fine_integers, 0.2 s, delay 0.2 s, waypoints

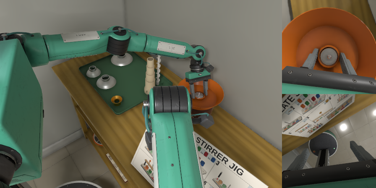R 461 -199 353, 0 0 -100, 0 -100 0, 110. L 813 189 112, 1 -46 -89, -100 0 -1, 57. Camera 332 -462 878, 19 68 -71, 96 -29 -2
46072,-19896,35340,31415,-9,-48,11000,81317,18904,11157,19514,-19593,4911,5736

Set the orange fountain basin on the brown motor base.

46049,-19968,35349,31421,-96,-36,11000,81312,18884,11281,19558,-19641,4900,7436
